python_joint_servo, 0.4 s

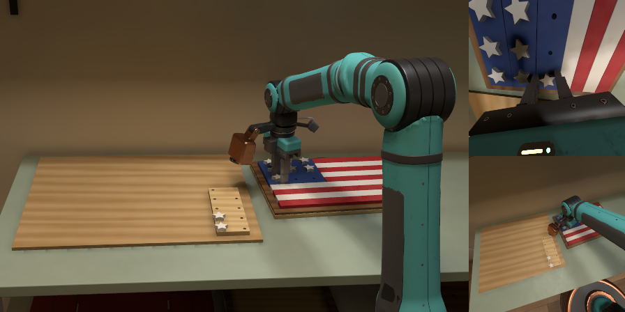R joints -29 9 106 -2 64 -99, 639 315 42, 2 -2 -100, -77 -63 0, 31. Camera -910 201 823, 89 14 -43, 17 -98 5
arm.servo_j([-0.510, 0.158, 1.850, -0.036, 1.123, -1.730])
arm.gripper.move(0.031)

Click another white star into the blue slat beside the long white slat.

arm.servo_j([-0.510, 0.156, 1.852, -0.037, 1.124, -1.730])
arm.gripper.move(0.046)
